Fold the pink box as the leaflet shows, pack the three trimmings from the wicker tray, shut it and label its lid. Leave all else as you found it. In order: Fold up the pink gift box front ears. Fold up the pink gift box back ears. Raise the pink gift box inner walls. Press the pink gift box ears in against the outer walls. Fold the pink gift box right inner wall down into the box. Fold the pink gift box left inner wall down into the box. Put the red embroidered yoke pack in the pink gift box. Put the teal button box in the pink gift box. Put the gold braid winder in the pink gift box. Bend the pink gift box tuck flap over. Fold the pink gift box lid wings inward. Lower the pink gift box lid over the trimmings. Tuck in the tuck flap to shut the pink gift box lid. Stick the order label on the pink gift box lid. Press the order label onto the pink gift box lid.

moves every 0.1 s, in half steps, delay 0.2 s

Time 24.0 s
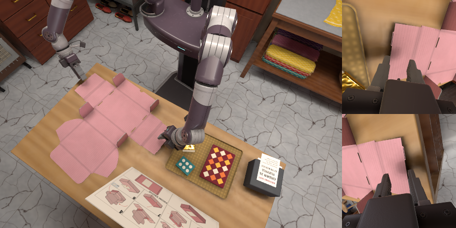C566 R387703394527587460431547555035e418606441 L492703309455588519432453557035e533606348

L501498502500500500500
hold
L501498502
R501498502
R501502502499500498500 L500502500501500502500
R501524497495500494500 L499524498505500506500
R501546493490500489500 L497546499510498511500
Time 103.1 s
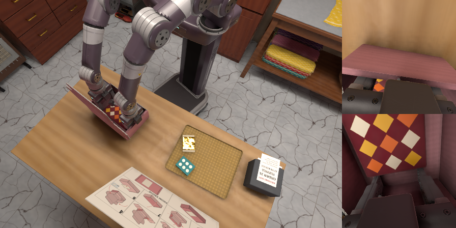C566 R420711362500600500438500422070e444604405 L459711332500600500437500422070e487594357

hold
R499488503 L503472501
R499478503 L503442501
R501466502 L502414504
R503460503 L506402504
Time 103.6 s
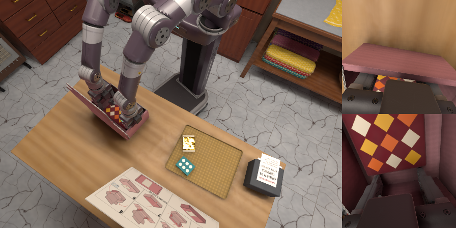C566 R420710362500600500438500422070e444603405 L459707331500600500437500422070e487593357

R502456504 L533412500
R502458504 L564432495502502499503
R501458502 L586462482502514499500
R501458502 L594484465500530500503
R501458502 L589496445499548498500
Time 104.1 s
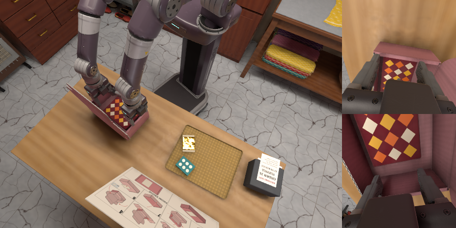C566 R420699362500600500438500422070e444593406 L470687330500600500434500425073e497571358

R500460504 L578500431501560497505
R498460510 L573500420501568497500
R496462515500502500500 L573500420499570498504
R494464520497514499500 L572500418497570499500
R492466526495528498500 L573500420499570498504
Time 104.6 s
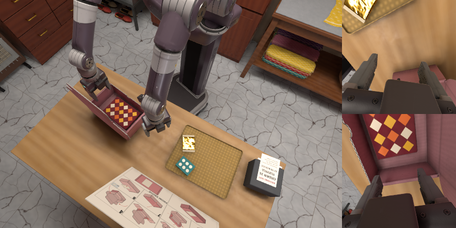C566 R420690363500600500438500422070e444585408 L488687314500600501407500462086e507572349

R491470528493546499500 L572500418499570498500
R490474531492558497491 L571500421500570500505
R489476534490566498500 L569500424498570501500
R488476532488566499485 L563498431497570499500
R490474531488566499500 L551498443497570499500
